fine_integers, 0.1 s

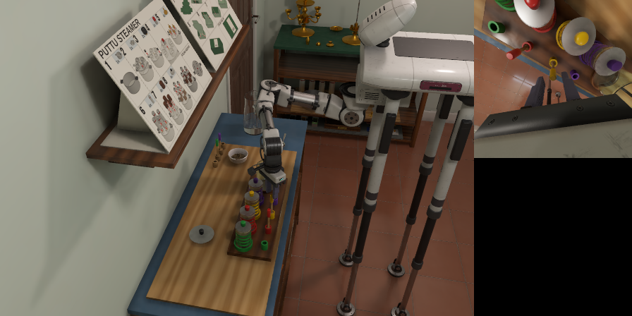R 522 371 949, -1 -1 -100, 70 -71 0, 34. Base. Camera 353 1681 2113, 18 -78 -60, -98 -21 -2
52168,37099,94858,29046,11935,-184,3393,0,0,0

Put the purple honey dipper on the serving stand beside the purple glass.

53371,35593,98445,29032,11916,-201,3393,10,17,0
